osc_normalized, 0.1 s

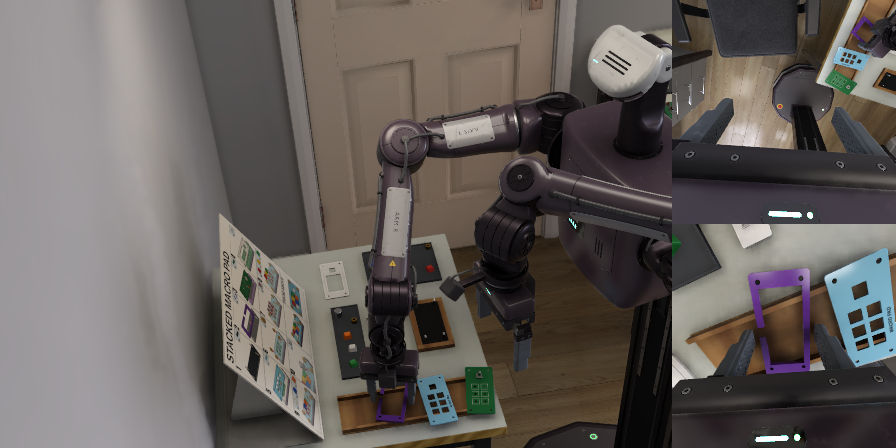R 497 -84 28, 0 0 -100, -87 49 0, 66. L 403 194 442, 0 0 -100, 0 -100 0, 110. Base. Camera 877 1077 1532, -20 -74 -65, -94 33 -9

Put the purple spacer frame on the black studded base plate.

[-0.001, 0.000, -0.004, 0.000, 0.000, 0.000, -0.20, 0.000, 0.000, 0.000, 0.000, 0.000, 0.000, -1.00, 0.000, 0.000, 0.000]
